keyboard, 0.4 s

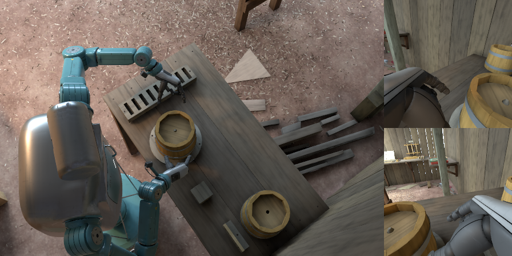R -32 1521 436, -6 71 71, 100 0 9, 52, tips 23 3 127, 19 98 127, 6 44 75. L -55 1524 695, 7 70 -71, -100 0 -10, 65, tips 18 11 123, 19 -95 127, 6 -43 74. Base. Camera 1683, 2 94 35, 100 -2 0

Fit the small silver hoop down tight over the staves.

R> d2 r18 s30 z17 thumb -2 -4 -1 index 0 3 -1 L> a3 r18 w30 z6 index -1 -3 -1
